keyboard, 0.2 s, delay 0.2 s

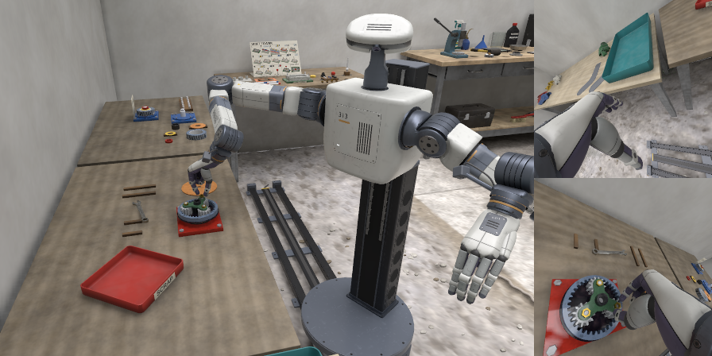R -222 616 1173, 0 100 -1, -92 0 40, 7, tips 15 31 125, 15 63 126, 6 43 74, -10 41 64, -22 40 58. L 391 517 622, 0 100 0, 72 0 69, 96, tips 15 12 123, 21 -106 124, 4 -106 125, -13 -107 122, -28 -104 102. Base. Camera 705, 0 44 90, 100 1 0

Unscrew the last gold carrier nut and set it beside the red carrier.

R> e24 ring 0 -1 0 little 0 -1 1
